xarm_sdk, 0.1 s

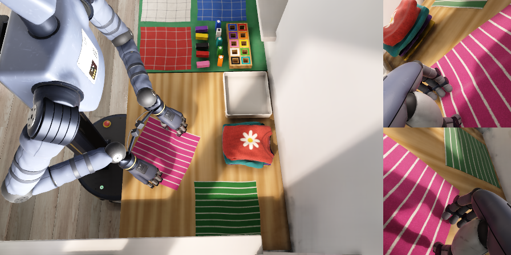R 258 -248 782, 0 0 -100, 90 -44 0, 38, tips 15 21 124, 21 73 125, 4 74 125, -12 73 121, -28 76 109. L 346 -64 782, 0 0 -100, -90 43 0, 38, tips 15 -21 124, 21 -73 125, 4 -73 125, -12 -74 122, -28 -76 109. Base. Camera 403 -534 1985, 2 37 -93, 100 -3 1
right.set_servo_cartesian([257.9, -248.2, 782.5, 179.7, 0.1, 64.1])
right.set_gripper_position(335)
right.move_thumb(14.8, 20.5, 124.2)
right.move_index(21.2, 73.3, 125.3)
right.move_middle(4.1, 73.5, 124.9)
right.move_ring(-12.2, 73.4, 121.5)
right.move_little(-27.8, 76.0, 109.5)
left.set_servo_cartesian([345.9, -63.8, 781.7, 179.8, -0.1, -115.8])
left.set_gripper_position(333)
left.move_thumb(15.2, -20.5, 124.1)
left.move_index(21.1, -73.4, 125.2)
left.move_middle(4.1, -72.9, 124.9)
left.move_ring(-12.3, -74.1, 121.6)
left.move_little(-27.6, -76.0, 109.4)
base.move(0.0, 0.0, 0.0)

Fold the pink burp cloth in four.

right.set_servo_cartesian([258.0, -246.1, 775.3, 179.7, 0.1, 64.1])
right.move_thumb(14.7, 20.6, 124.1)
right.move_index(21.1, 73.0, 125.1)
right.move_middle(4.1, 73.6, 124.9)
right.move_ring(-13.0, 73.5, 122.2)
right.move_little(-28.2, 75.4, 109.6)
left.set_servo_cartesian([344.0, -64.6, 775.4, 179.8, -0.1, -115.8])
left.set_gripper_position(336)
left.move_thumb(15.1, -20.4, 124.1)
left.move_index(21.0, -73.7, 125.6)
left.move_middle(4.2, -72.9, 124.8)
left.move_ring(-12.3, -74.2, 121.6)
left.move_little(-27.5, -75.9, 109.4)
base.move(0.1, 0.0, 0.0)
